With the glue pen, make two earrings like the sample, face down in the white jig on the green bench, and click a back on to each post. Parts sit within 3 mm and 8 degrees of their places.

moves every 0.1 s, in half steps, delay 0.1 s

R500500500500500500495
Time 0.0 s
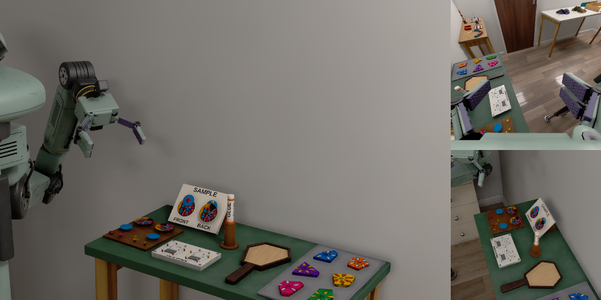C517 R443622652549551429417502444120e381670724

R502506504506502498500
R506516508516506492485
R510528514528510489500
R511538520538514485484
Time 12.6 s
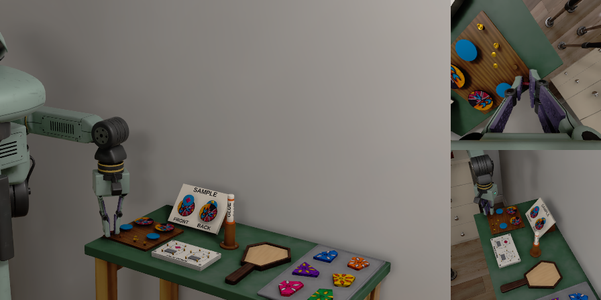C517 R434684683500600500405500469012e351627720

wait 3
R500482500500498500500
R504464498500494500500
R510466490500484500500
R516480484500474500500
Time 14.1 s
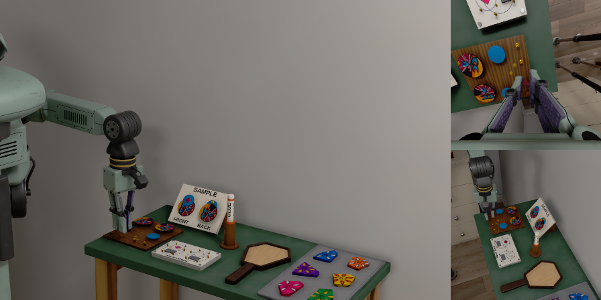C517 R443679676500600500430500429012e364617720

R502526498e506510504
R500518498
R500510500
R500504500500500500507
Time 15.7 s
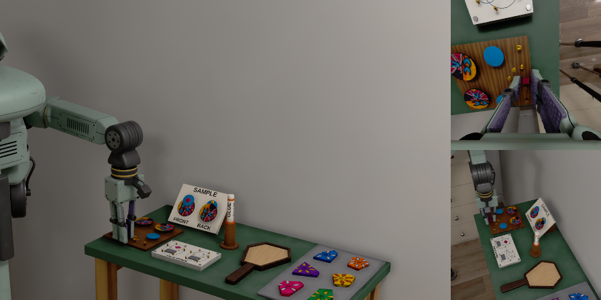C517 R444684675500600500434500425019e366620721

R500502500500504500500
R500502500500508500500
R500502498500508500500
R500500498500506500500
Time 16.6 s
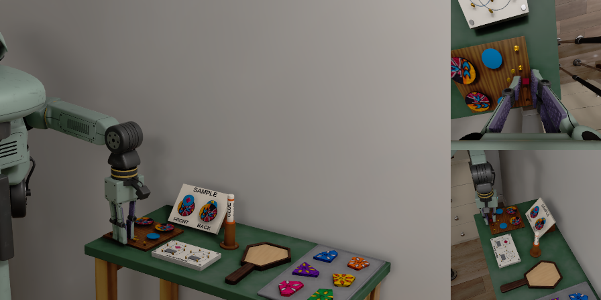C517 R444685675500600500430500429017e366620722

hold
hold
hold
R504478500500496500500
R508458498500490500500
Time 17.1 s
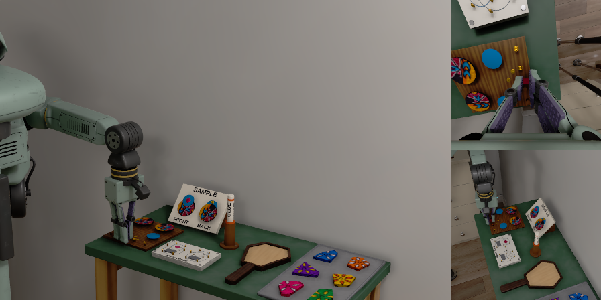C517 R444685675500600500430500429012e366620722

R518464491500472500500
R530482485500456500500e538484499
R536494485500448500500e550500503
R538498485500444500500e550496501
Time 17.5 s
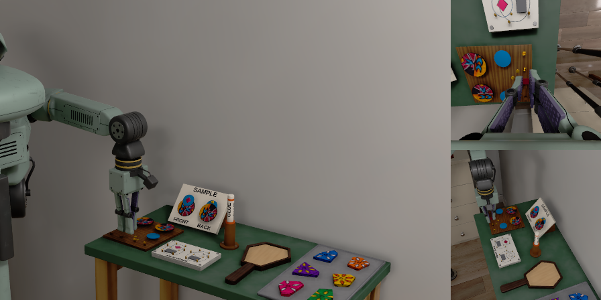C517 R448678674500600500445500417012e370616721

R536500485500444500500e550504503
R536500483500444500500e550504501
R536500483500446500500e546500499
R538498483500444498500e546506499
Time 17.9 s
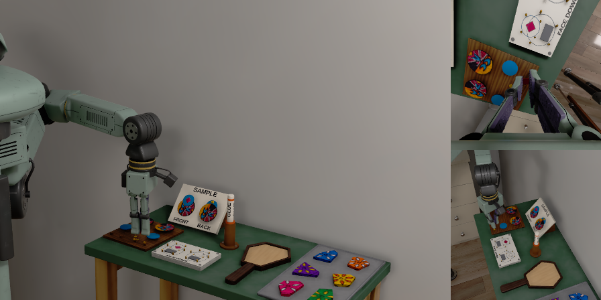C517 R456678670500600500484500401012e381616721

R536500483500444498500e542502497
R536500485500444500500e544506497
R536500485500444500500e546512497
R536500483500446500500e542500493
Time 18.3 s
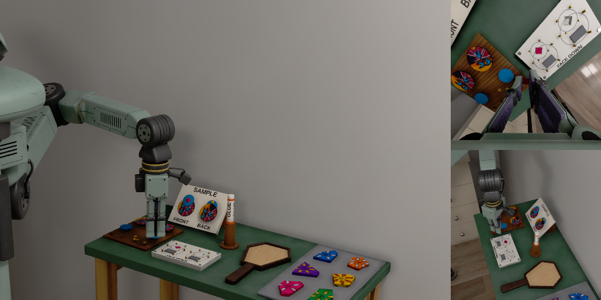C517 R465677666500600500530500405012e394617721

R538500483500444498500e540494489
R538498483500444498500e542510493
R536498485500446500500e540506491
R536500483500446500500e536488485
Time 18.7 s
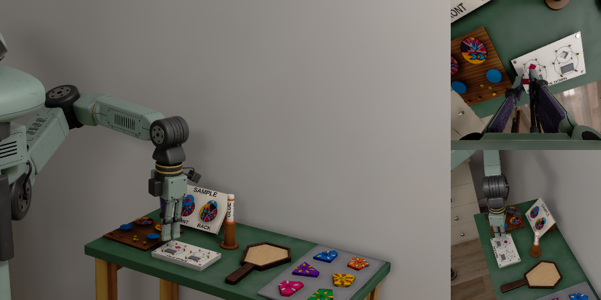C517 R473677663500600500566500425012e404618719

R536500483500446500500e536492485
R536498483500444498500e538512491
R536500485500444498500e538510489
R536500483500444500500e536494483
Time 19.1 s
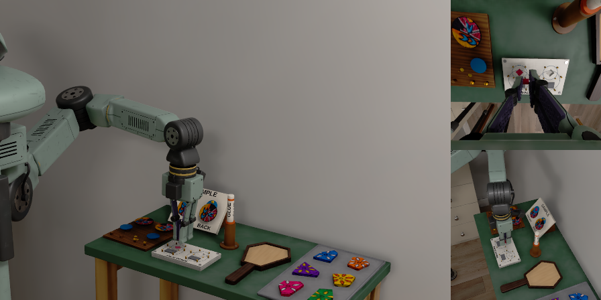C517 R480677660500600500588500453012e410618717

R536500483500444500500e533484479
R534502485500446498500e532502485
R530506489500448498500e530520493
R522510491500452500500e524514493
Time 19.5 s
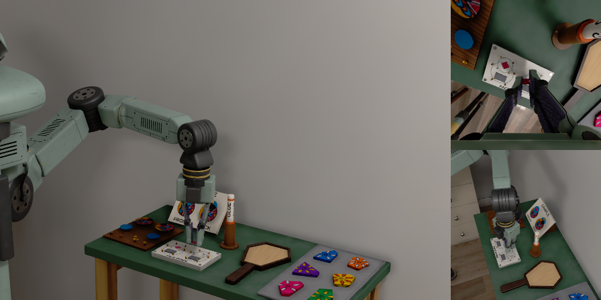C517 R489677656500600500600500498012e419618713

R512512494500462500500e512504494
R504512498500476500500
R500508500500488500500
hold
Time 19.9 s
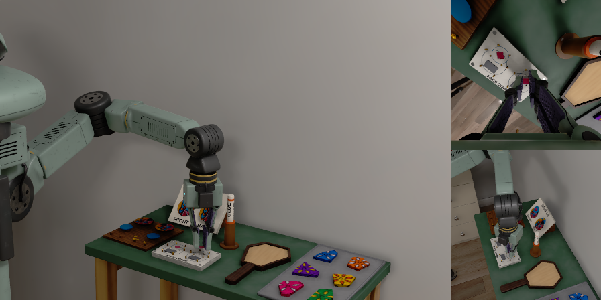C517 R491680655500600500597500523012e421619712

hold
hold
R500506500
R500512500
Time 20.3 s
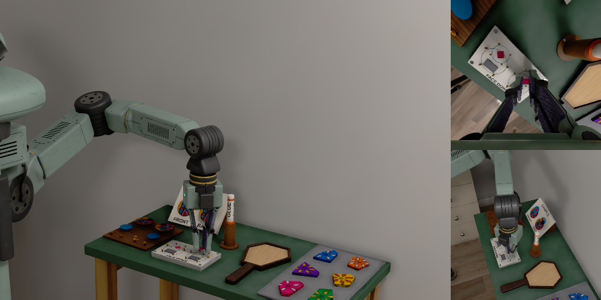C517 R491680655500600500597500524012e421619712

R500514500
R500514500
hold
hold
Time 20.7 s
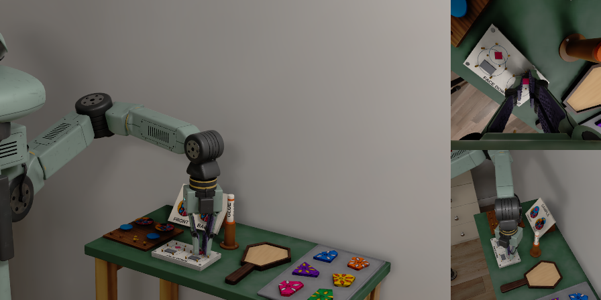C517 R491683655500600500597500524012e421620712

R500500500
hold
R500500500500500500505
hold
hold
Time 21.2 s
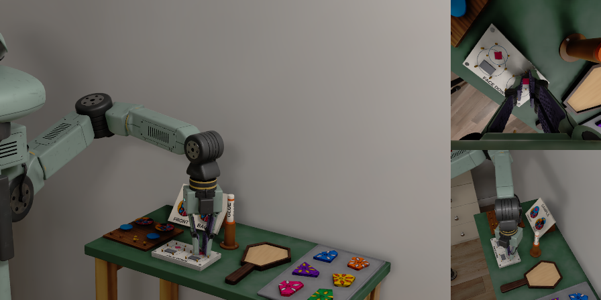C517 R491683655500600500597500524016e421620712

hold
hold
hold
R500480500500504498500
R500460504502510496504
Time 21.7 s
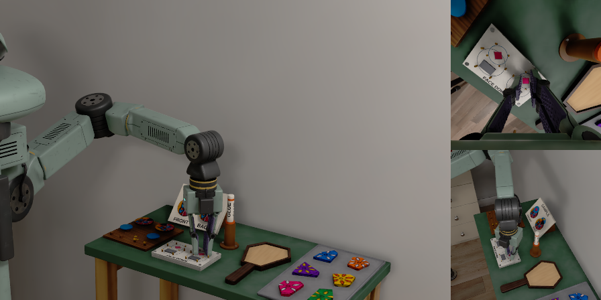C517 R491683655500600500597500524016e421620712

R502454512504524490500
R503460518506540486507
R505464520508546484500
R505466520511546482504
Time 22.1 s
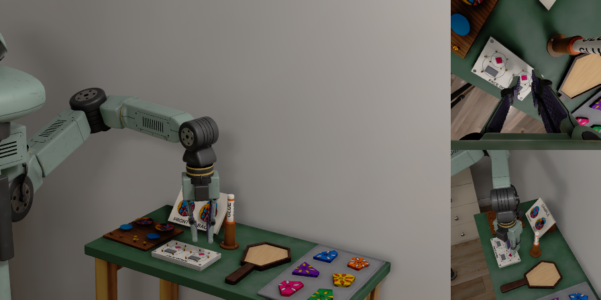C517 R492674657507600502600493506024e417617713

R505466522513548482500
R505468522514548484504
R505468520514548484500e474508513
R505468520516546484504
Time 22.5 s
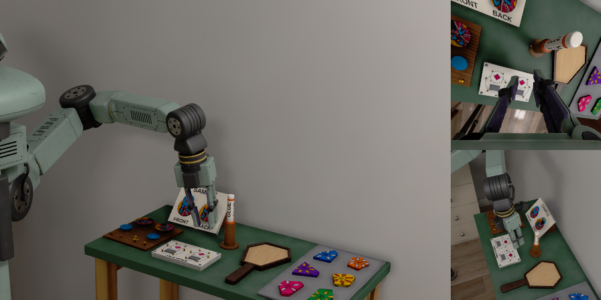C517 R493667662521598507594482470031e411616715

R505468520518544485500
R507468520520546485504
R507472520522546487500
R509474520524544487500
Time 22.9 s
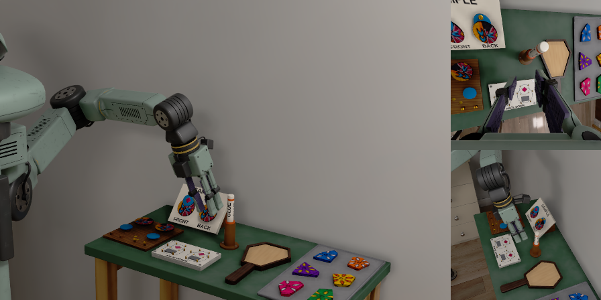C517 R494659667536593510572479433038e403617718

R513476518526542487500
R518480516526542487500
R522490515526538489500
R526498511526536489503
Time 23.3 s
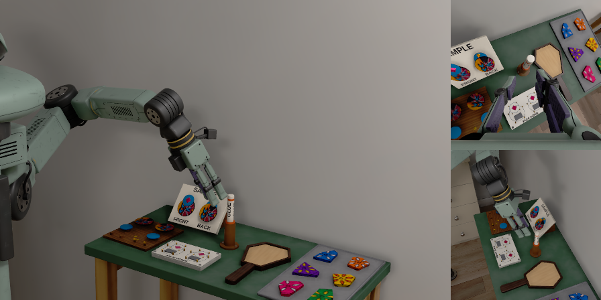C517 R497655671547587514549488414038e400617719

R524502507520526493500
R516502504512516494500
R508500502506508496500
hold
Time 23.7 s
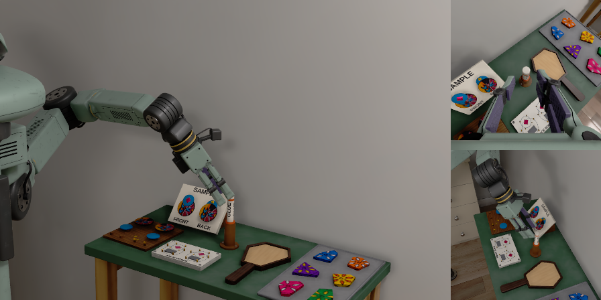C517 R501655672555582516529499404041e399618720

hold
R510516502500500500495
R520530507500500500489
R522534507
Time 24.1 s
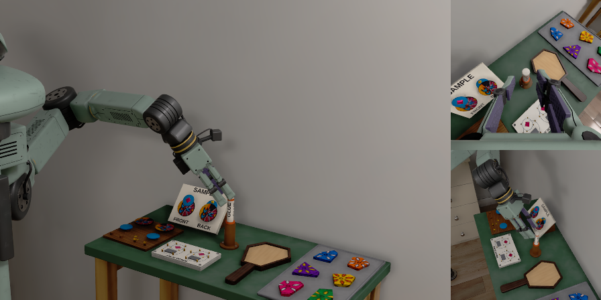C517 R503657673556581517528500404039e400620720

R520530505500500500490
R516524502
R512520504
R508510502
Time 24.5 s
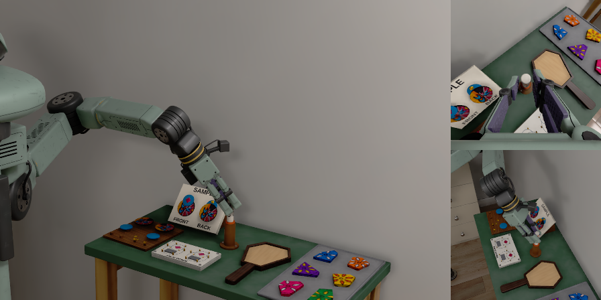C517 R507662674556581517528500404027e403622720

hold
hold
R500500500500500500484
hold
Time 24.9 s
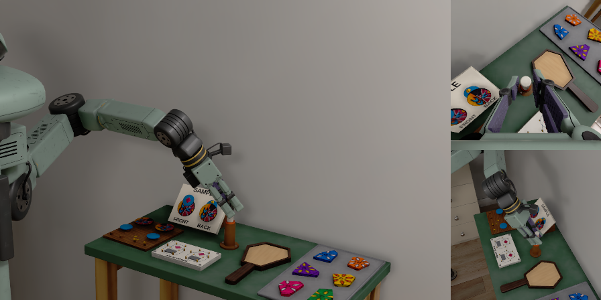C517 R508664674556581517528500404026e403622720

hold
hold
hold
hold
